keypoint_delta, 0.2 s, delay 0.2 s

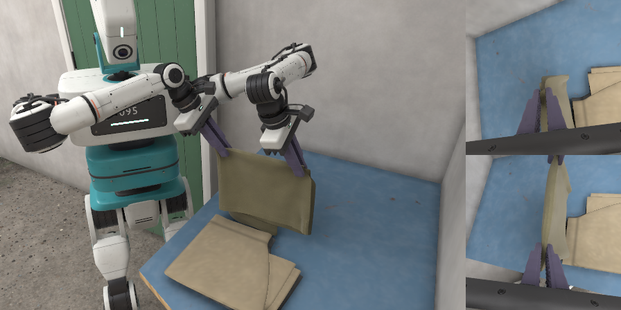R -19 469 843, 52 85 12, -42 38 -83, 9. L 173 469 746, 42 89 18, -42 37 -83, 11. Base. Camera 1533, 0 50 87, 100 -1 0

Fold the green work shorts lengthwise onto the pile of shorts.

R507499512496502500502498507 L511501519502497508497500501 B500500481
